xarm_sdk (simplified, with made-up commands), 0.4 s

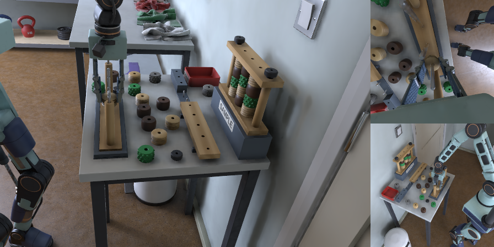R 410 114 75, -1 0 -100, -92 -39 1, 42. Camera 726 -631 541, -9 82 -57, 98 19 11
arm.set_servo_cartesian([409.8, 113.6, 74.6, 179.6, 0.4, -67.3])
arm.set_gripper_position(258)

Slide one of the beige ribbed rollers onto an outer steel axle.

arm.set_servo_cartesian([410.3, 113.6, 55.9, 179.9, 0.1, -67.2])
arm.set_gripper_position(333)
